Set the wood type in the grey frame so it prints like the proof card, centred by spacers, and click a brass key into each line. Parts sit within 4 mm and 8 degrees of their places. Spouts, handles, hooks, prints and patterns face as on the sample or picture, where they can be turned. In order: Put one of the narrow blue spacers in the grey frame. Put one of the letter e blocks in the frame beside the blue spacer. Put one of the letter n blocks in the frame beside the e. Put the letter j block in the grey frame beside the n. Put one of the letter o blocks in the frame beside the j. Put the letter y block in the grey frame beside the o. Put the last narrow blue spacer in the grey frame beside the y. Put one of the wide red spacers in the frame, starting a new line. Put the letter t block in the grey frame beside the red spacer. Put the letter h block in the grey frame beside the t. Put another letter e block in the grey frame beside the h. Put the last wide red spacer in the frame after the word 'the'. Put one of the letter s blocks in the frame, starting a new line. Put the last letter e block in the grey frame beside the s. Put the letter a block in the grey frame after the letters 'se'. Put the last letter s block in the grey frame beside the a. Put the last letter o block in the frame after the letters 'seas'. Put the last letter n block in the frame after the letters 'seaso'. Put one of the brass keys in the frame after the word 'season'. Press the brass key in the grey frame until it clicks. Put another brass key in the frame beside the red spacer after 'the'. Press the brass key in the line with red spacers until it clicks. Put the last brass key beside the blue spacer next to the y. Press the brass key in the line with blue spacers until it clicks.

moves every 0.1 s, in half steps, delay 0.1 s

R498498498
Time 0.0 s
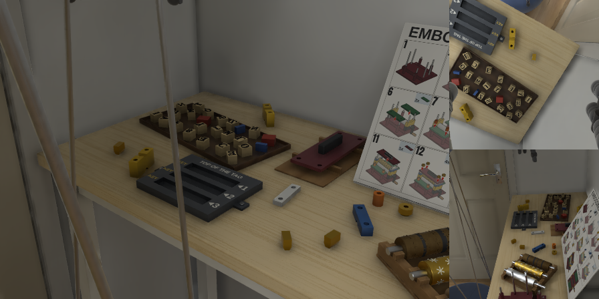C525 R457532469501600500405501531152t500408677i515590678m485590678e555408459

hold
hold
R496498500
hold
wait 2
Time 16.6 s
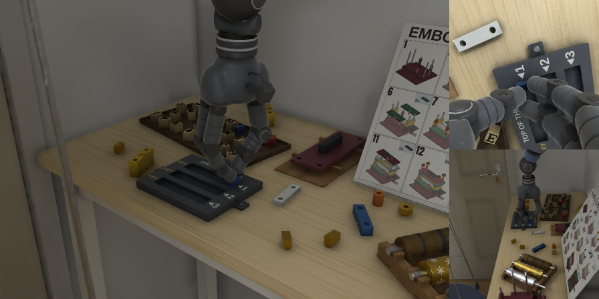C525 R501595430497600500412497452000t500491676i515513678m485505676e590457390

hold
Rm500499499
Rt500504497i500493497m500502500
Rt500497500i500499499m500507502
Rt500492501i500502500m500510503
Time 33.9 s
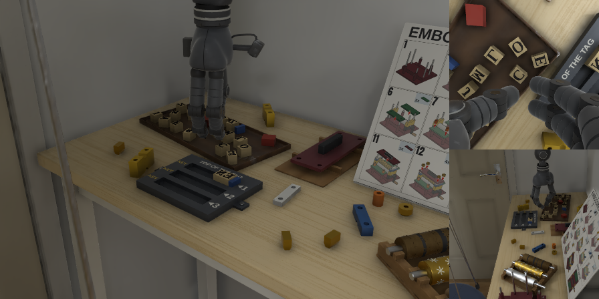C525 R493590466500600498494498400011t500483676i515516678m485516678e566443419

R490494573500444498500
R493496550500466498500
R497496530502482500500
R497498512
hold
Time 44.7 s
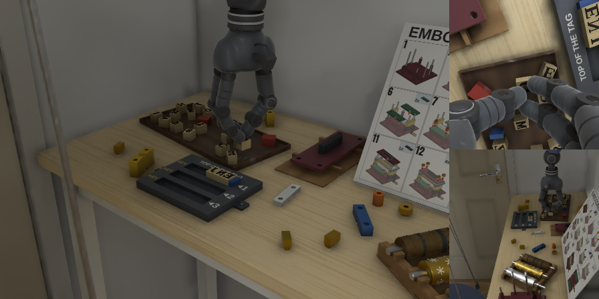C525 R506589461497600499409497458000t500491676i515513679m485505676e581452402

R453468447500478498500e499486506
R437484429500468498500e493500507
R433496425500466498500e489506511
R445504434500472498500e487510511
R459508453500480500500
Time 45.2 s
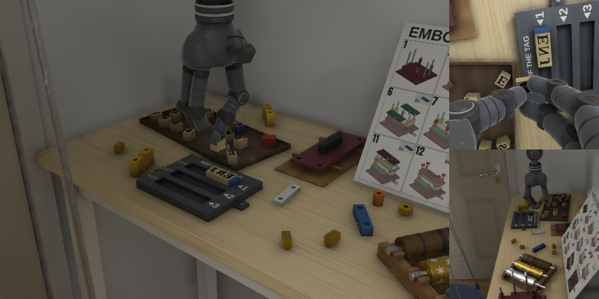C525 R492586445499600500423500437000t500491676i515513679m485505676e579451405

R475510473500488500500
R487508487
hold
hold
hold
R502506500500512502500
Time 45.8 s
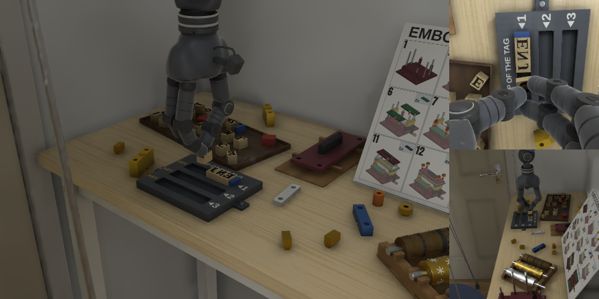C525 R489588441499600500426500433000t500491676i515513679m485505676e578453406

R506516499502524504500
R506518497502518502500
R502514496
R498510500
R496508500
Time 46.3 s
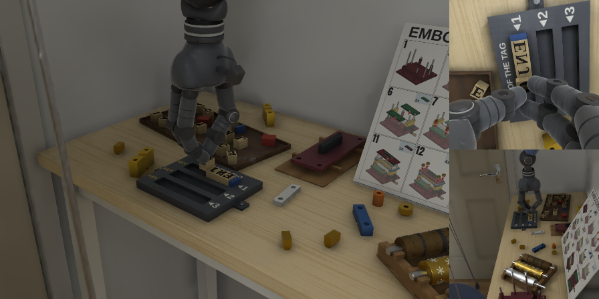C525 R490592441498600501419499441000t500491676i515513679m485505676e580456403

R494504497
R495502493
R496502496
R500502496
R500504496
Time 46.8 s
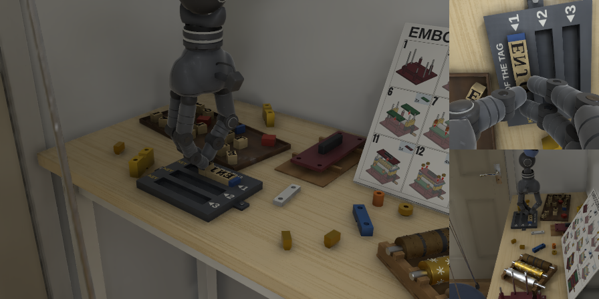C525 R490594440498600501419499441000t500491676i515513679m485505676e579457402

R500504498
R500504498500502500500
hold
R500498496500500500500
hold
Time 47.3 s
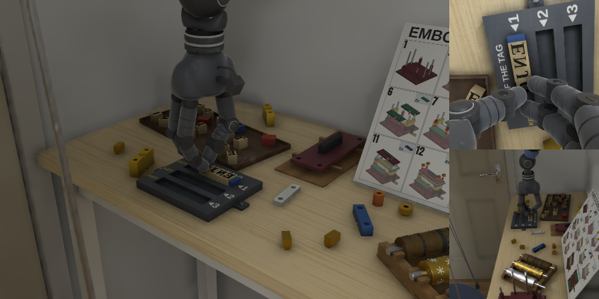C525 R490595440497600501419499442000t500492676i515513679m485505676e580458402

hold
hold
hold
hold
Rt500507496i500491496m500499499
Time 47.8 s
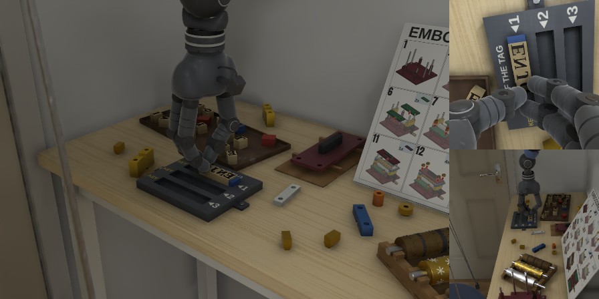C525 R490595440497600501419499441000t500492676i515513679m485505676e580458401

Rt500502498i500495497m500503500
Rt500495500i500499499m500507502
Rt500493501i500501499m500508502
R498498500t500493501i500502500
Rt500496501
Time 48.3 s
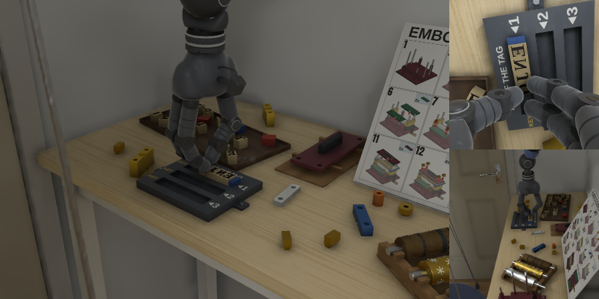C525 R490595440497600501419499442004t500486676i515513678m485512677e580458401

R496494500t500497500i500502500m500503500
R498486500i500502500
R498480504500492500500t500499500
R497478514500476500500e497476514
R495478528500454498500e487468527
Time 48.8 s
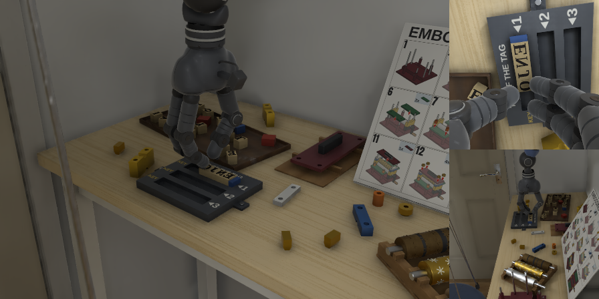C525 R490592441497600501424498435011t500483676i515516678m485516678e580455403

R496482542500432498500e478464536
R495490550500416498500e472464541
R495494550500408498500e467466543
R495494548500404498500e465464543
R495496544500402500500e463462542
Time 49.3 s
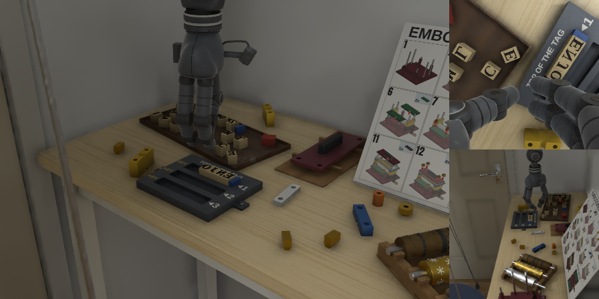C525 R489590454499600499489499401011t500483676i515516678m485516678e572445414

R496496542500402500500
R496496540500402500500
R496496540498402500500
R496496542498400502500e451458543
R493498544498398502500
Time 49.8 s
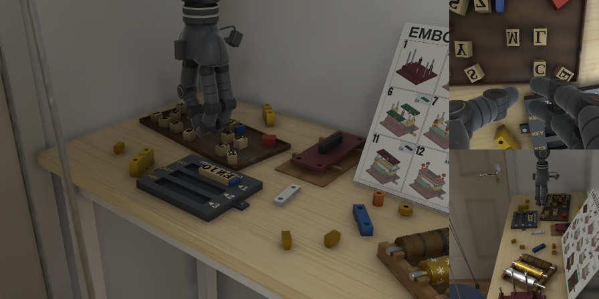C525 R489589464500600496564497423011t500483676i515516678m485516678e563437423

R495496546498398502500
R495496546498398502500
R495496548498400504500
R495496550498408504500
R495496544498422504500e462494520
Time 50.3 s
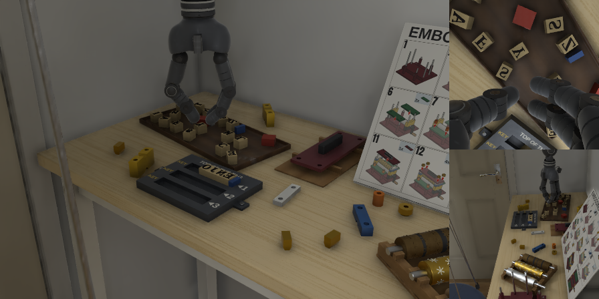C525 R488589478502600494599499513011t500483676i515516678m485516678e545425435

R496494540498440502500e485518505
R499496526500462502500e498528500
R498498516500480500500e498520498
R497498508500492500500e498518500
Re498510500
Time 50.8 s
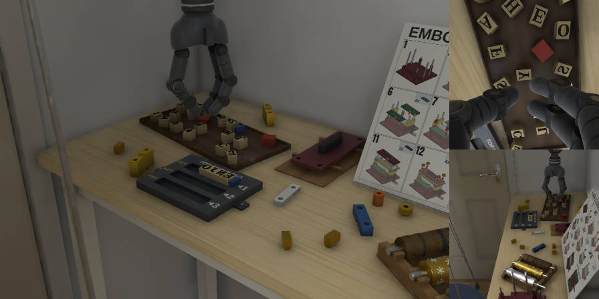C525 R488589485502600493590501545011t500483676i515516678m485516678e543428436

hold
hold
R494506499502500496500
R492514501505500492500
R492518501
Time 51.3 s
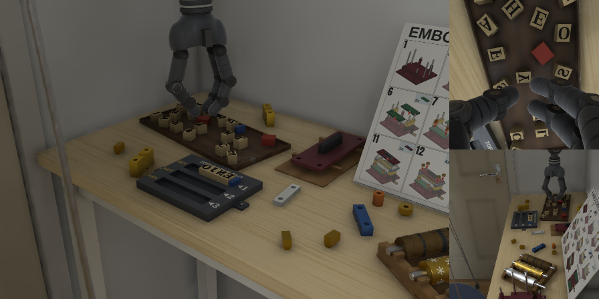C525 R487591485505600494590498544011t500483676i515516678m485516678e541430437

R496516502503500494500
R498514500
R498512500
R498510500
R496506498t500504500i500496500m500497500
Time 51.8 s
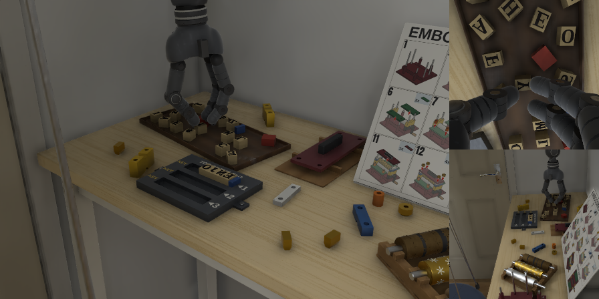C525 R487595486507600495590496544011t500483676i515516678m485516678e538433438

Rt500505500i500495500m500496500
Rt500505500i500495500
R498496500t500505500i500499500m500496500
Rt500505500i500501500m500496501
Rm500496500
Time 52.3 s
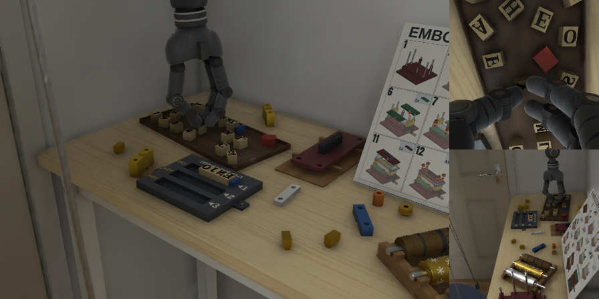C525 R487595486507600495589496544000t500490677i515512678m485511678e538433438

Rt500501500i500498500m500500499
Rt500503498i500494498m500498498
Rt500507496i500491497m500496498
Rt500510495i500490496m500494498
hold
